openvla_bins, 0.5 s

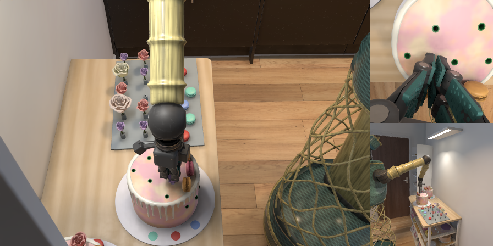R -38 131 1102, 0 60 80, 25 -78 58, 3. Camera 1169, 0 -60 -80

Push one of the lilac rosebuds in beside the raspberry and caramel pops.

128 125 123 128 129 128 37
